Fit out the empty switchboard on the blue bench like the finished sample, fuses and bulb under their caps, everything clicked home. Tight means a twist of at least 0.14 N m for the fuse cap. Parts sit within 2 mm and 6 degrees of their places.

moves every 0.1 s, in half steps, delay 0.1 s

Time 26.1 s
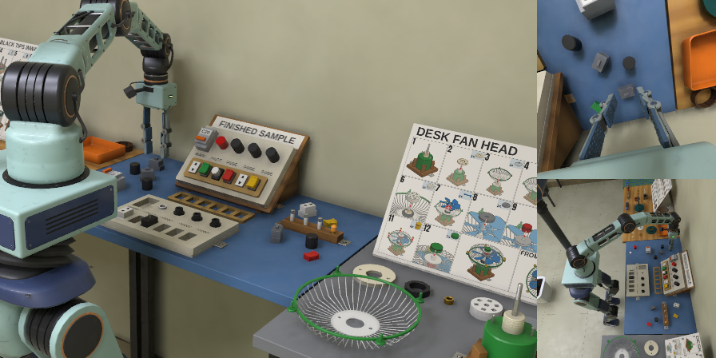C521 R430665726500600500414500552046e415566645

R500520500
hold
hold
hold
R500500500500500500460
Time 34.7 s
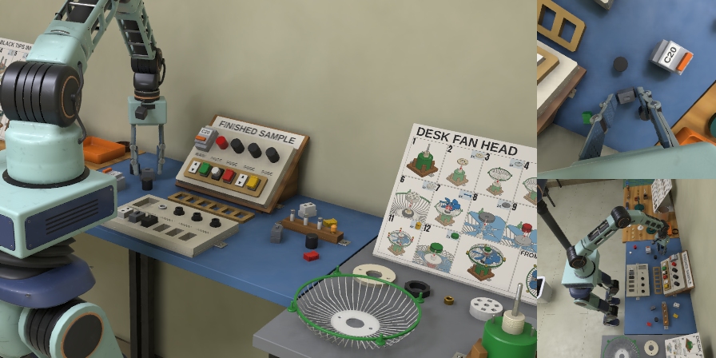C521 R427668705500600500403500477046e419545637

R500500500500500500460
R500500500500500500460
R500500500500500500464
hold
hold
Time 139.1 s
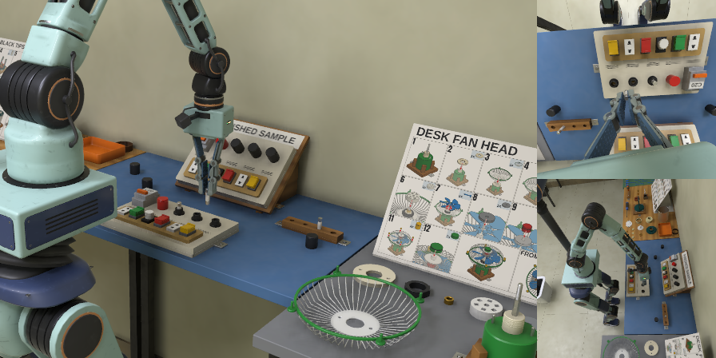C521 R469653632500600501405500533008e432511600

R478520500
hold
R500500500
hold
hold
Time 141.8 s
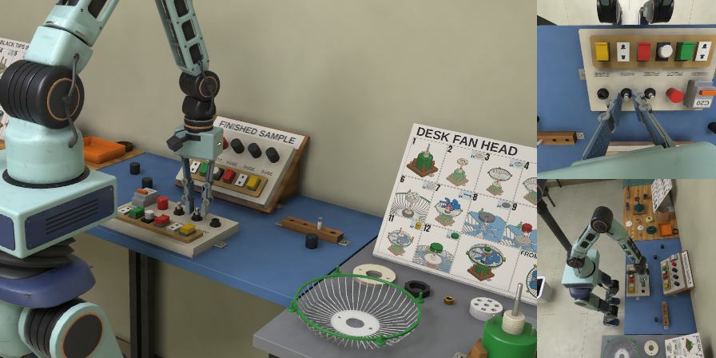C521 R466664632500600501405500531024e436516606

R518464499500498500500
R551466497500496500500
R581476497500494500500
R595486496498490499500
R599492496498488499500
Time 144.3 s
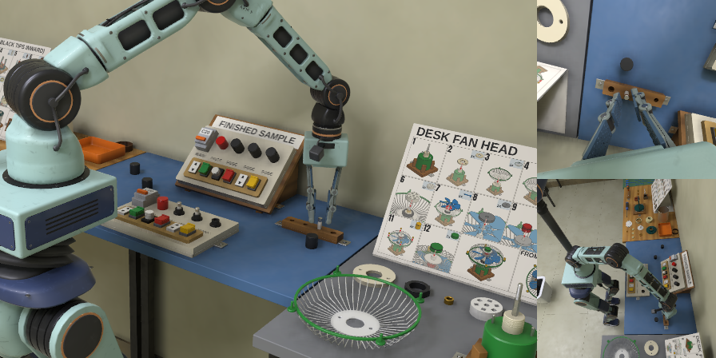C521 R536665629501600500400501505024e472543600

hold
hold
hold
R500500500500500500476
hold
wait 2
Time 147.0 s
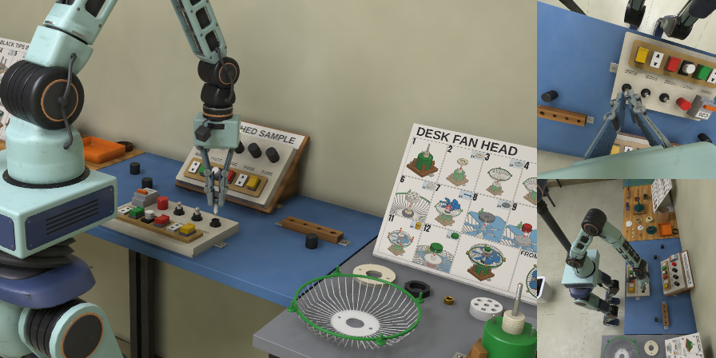C521 R477656625501600500400501506008e440512596

hold
R503506499
R503512499
R502516501
R500516500
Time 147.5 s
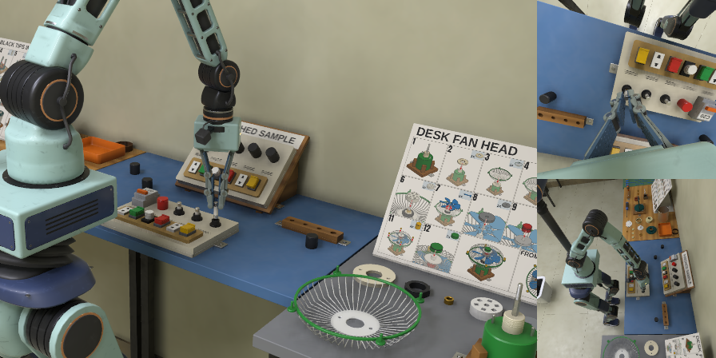C521 R477658625500600500400500506008e441513597

R500518500
R500520500
R502520501
R500518500
R500514500e504510512
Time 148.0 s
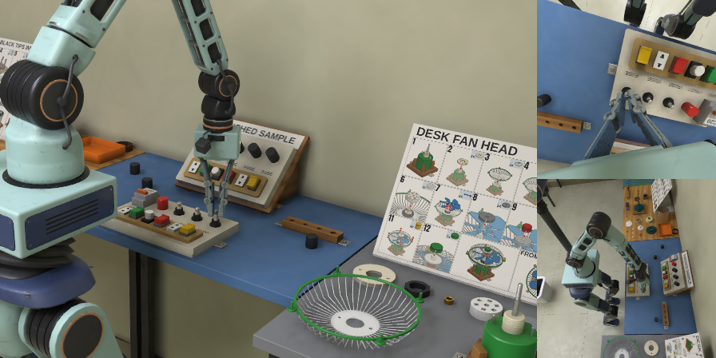C521 R477663625500600500400500506008e444516600

R499512502
hold
R500504500
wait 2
R500504500500500500531
hold
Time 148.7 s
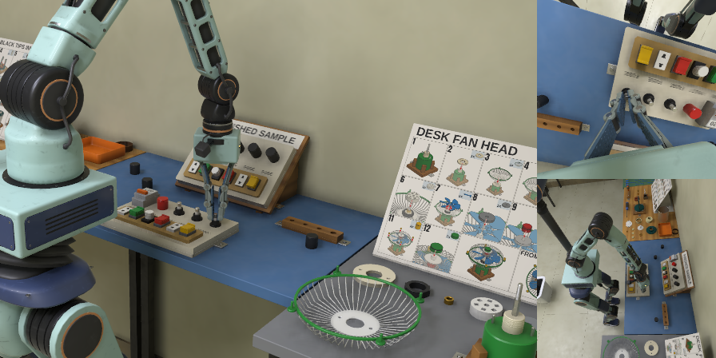C521 R477664625501600500400501506008e444517601

hold
hold
hold
hold
R500490500
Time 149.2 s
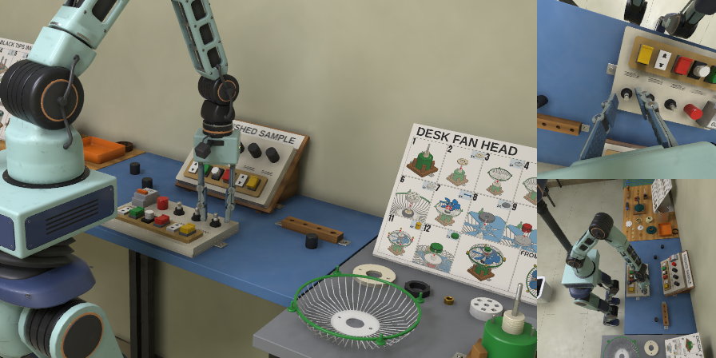C521 R477664625501600500400501506040e444517601

R500472500
R487462516500498500500
R466466546500492500500
R445478570500480500500
R435488583499468502500
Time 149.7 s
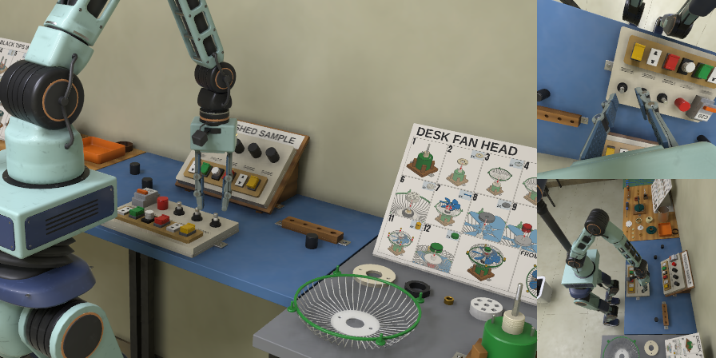C521 R472657632501600501400501501040e436513601

R432496586499462502500
R432498586500458500500
R432498586500456500500
R432498584500456500500
R432500586502456501500
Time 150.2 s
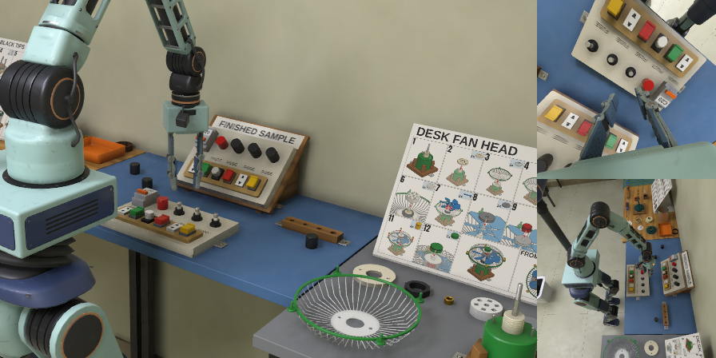C521 R454656655500600500407500464040e428516610

R432500586502456501500
R434500585502456501500
R436498586502456501500
R437498589502456501500e477532540
R440500592500456500500
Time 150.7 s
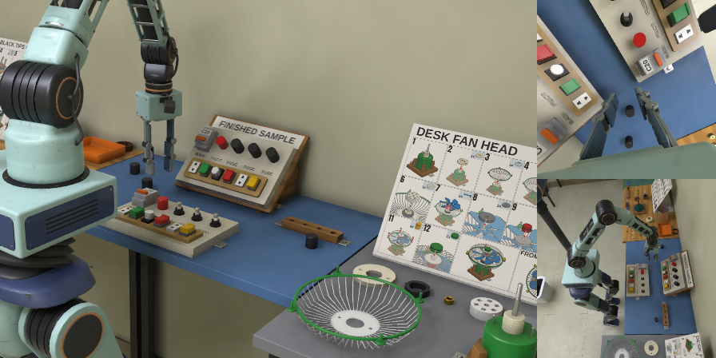C521 R436655678500600500429500429040e423523621

R445500596500456500500
R451500597502458501500
R456500596502462501500
R456504601502466501500
R464512587502478501500
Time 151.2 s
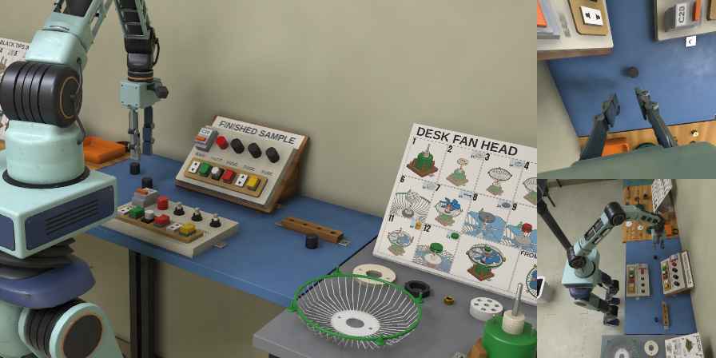C521 R422655704500600499462499408040e419539634

R476520562503490499500
R486518538
hold
hold
R502500501502500501500
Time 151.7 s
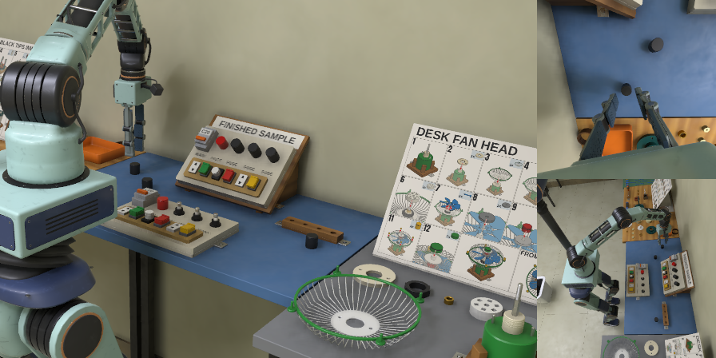C521 R417658716501600500469500405040e417548639

hold
hold
R501512498
R501526498
R501540498
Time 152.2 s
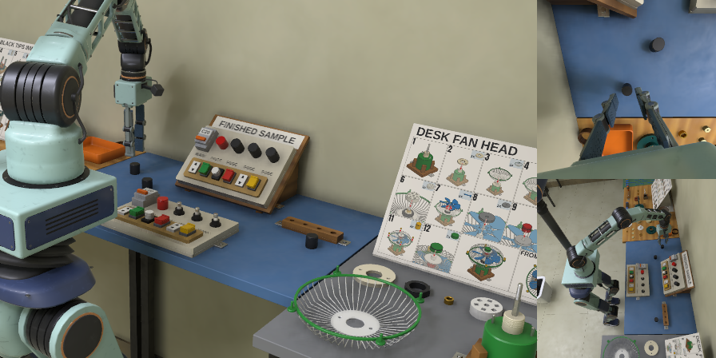C521 R417660716500600500469500405040e417549639

R500542500
R499540502
R499532502
R500516500
hold
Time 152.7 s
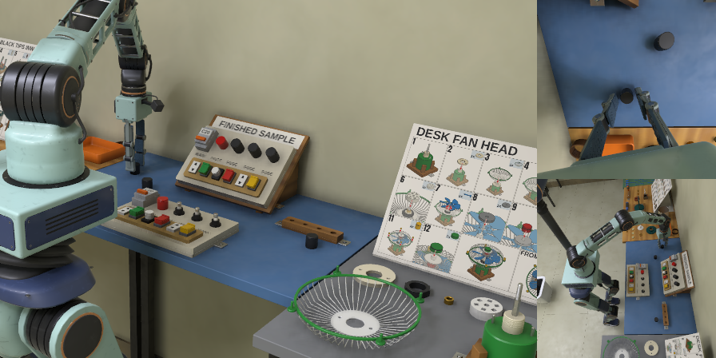C521 R417670716500600500469500405040e417555642

hold
hold
R500500500500500500460
hold
hold
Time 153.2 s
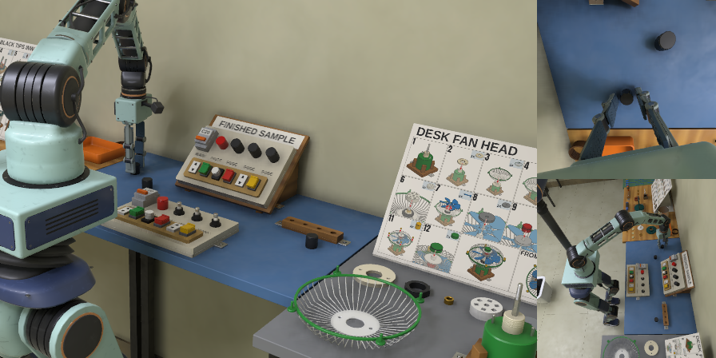C521 R417670716500600500469500405033e417555642

hold
hold
hold
R500496500
R501476498500498500500
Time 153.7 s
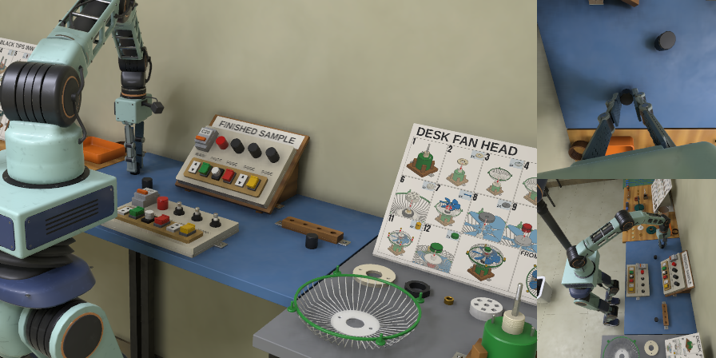C521 R417670716500600500469500405024e417554642

R504452491500494500500
R515434469500478500500
R529430445500460500500
R539446421497446501500
R546470406497440501500
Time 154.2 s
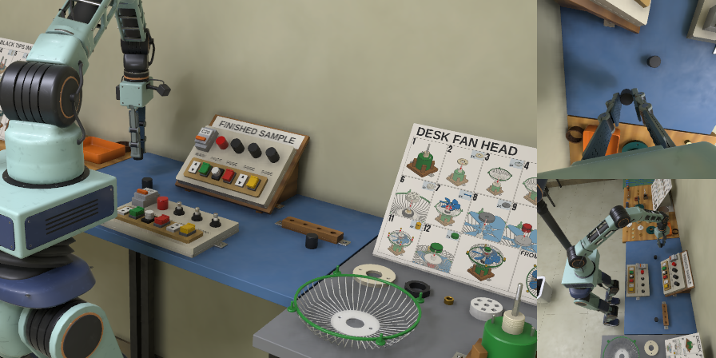C521 R423655705501600501496501400024e423537632

R548488401497438501500
R550494400498436499500
R550496400498436499500
R547498403497438501500
R548498401497438501500
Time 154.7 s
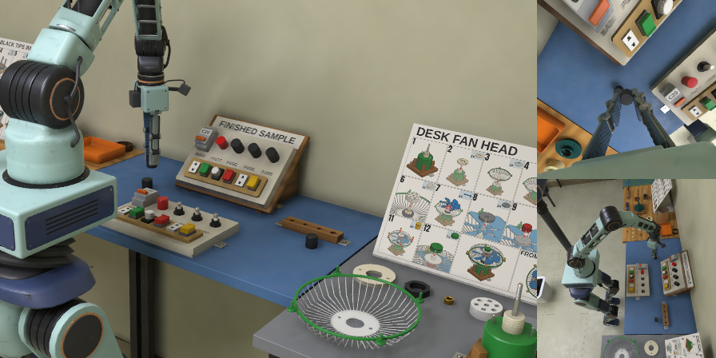C521 R436653678501600501553500415024e436523614

R550498402498438499500e534466440
R550498400498436499500e531468437
R550498400498436499500
R548502401497444501500
R546506406497454501500
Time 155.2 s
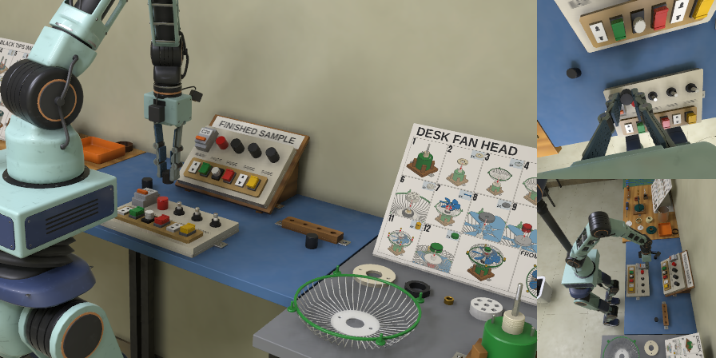C521 R450653651501600500590499457024e445515597

R538512425498472499500e536496450
R525518450500488500500e535506467
R512514477e521508487
R503506493
R501500498498500499500
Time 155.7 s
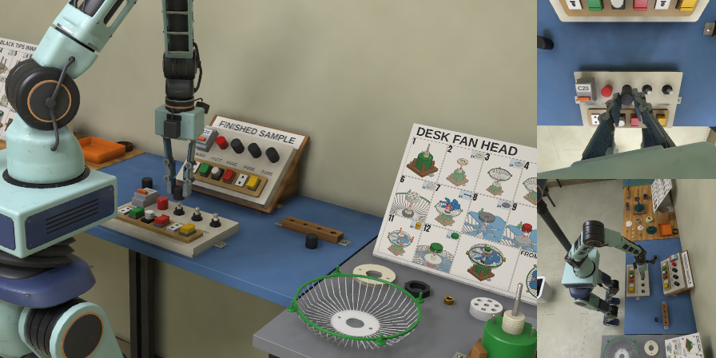C521 R456656639501600500595499469024e451515589

hold
R500500500
hold
R500506500
R502512501
R502514501
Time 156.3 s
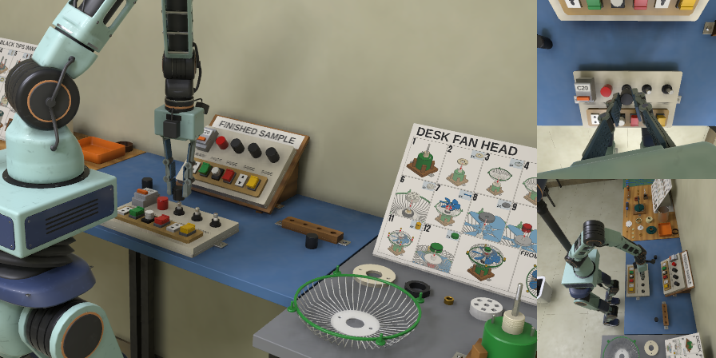C521 R456657639501600499595499469024e452516590

R499516502
R497516501
R500516500
R501514498
R500512500
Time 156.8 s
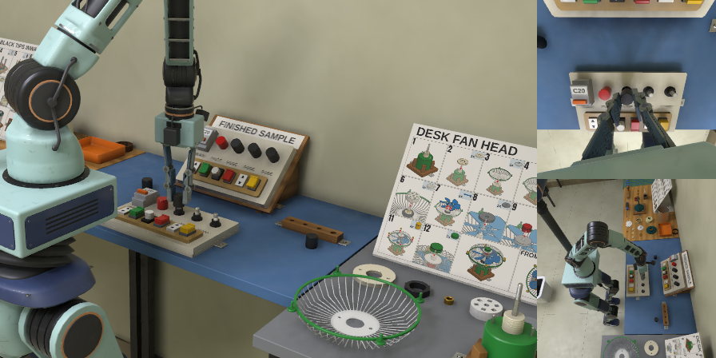C521 R456661639501600499595499470024e453518593

R500510500
R500508500
R500506500
hold
hold
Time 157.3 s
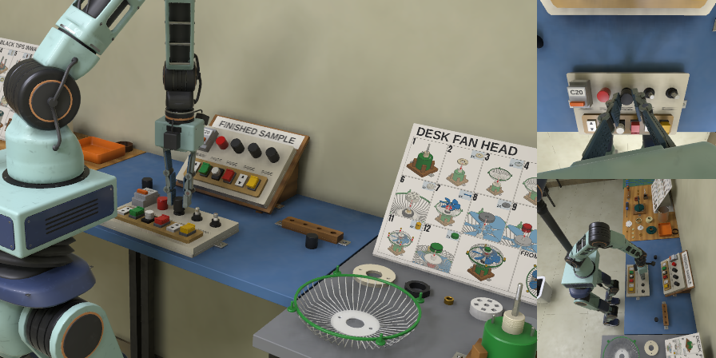C521 R456663639501600500595499470024e453519594

R500506500500548500500
R500506500500596500500
R500506500500614500500
R500506500500616500500
R500506500500616500500
